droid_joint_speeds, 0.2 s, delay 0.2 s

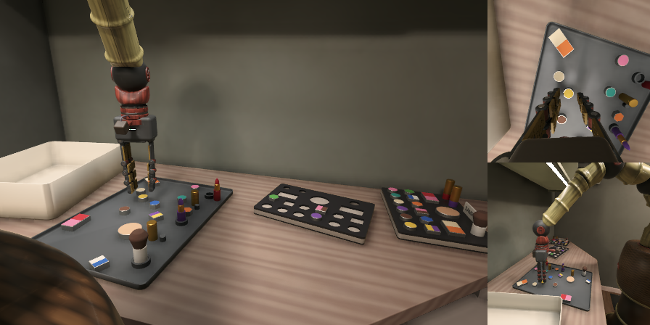R joints -27 48 21 71 -1 40 6, 644 318 54, 0 -1 -100, 37 -93 1, 37. Torso joints 365. Base. Camera 80 -189 350, 89 34 -31, 37 -93 2

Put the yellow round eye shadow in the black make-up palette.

[0.00, 0.01, 0.00, -0.01, 0.00, 0.00, 0.00, 0.72, 0.000, 0.000, 0.000, 0.00]
